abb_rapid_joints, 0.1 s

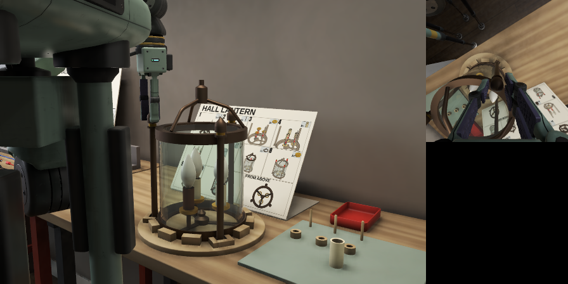R joints -46 112 45 116 46 115 152, 498 -96 274, 0 0 -100, 88 48 0, 31. Torso joints 609. Base. Camera -378 -348 367, 98 12 -18, 12 -99 0
MoveAbsJ [-46.5,111.8,44.9,116.1,46.4,115.4,152.5], vmax, fine, tool0;
g_MoveTo 31.1;
Set_torso [608.9];
Set_base [0.0,0.0,0.0];

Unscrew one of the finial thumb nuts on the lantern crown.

MoveAbsJ [-46.5,111.8,44.9,116.1,46.4,115.3,154.0], vmax, fine, tool0;
Set_base [-0.2,0.1,0.0];
